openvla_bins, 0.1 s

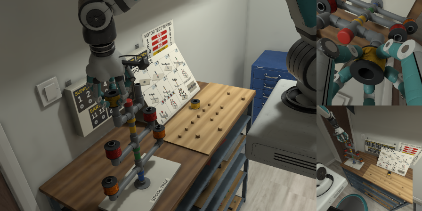R -126 -27 791, 4 71 70, -90 33 -28, 42, tips 0 -29 146, 28 -9 146, 17 24 146, -17 23 146, -30 -9 146. Base. Camera 767, -10 -86 -50

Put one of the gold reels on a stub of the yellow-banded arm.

129 133 131 128 128 128 45 128 128 128 128 128 128 128 128 128 128 128 128 128 128 128 128 128 128
